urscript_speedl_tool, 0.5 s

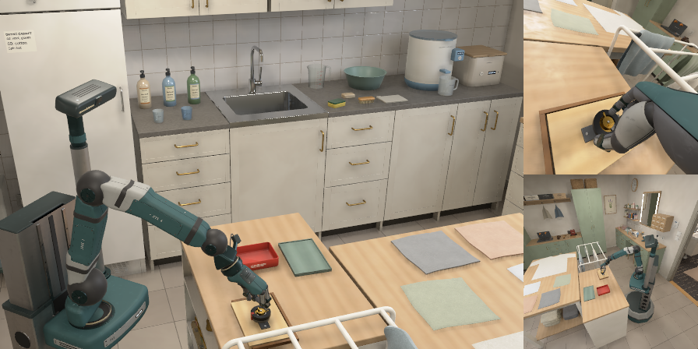R -12 1037 1342, 7 95 29, 83 11 -54, 27, tips 15 21 125, 13 82 127, 6 44 74. Base. Camera 1104, 0 42 91, 100 0 0

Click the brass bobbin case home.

speedl(in_tool([0.003, -0.001, -0.011, 0.00, 0.00, 0.00]), a=5)
rq_move(190)
set_thumb([0.000, -0.006, 0.000])
set_index([0.003, -0.014, -0.003])
set_middle([0.000, 0.000, 0.000])
set_base([0.000, 0.000, 0.000])
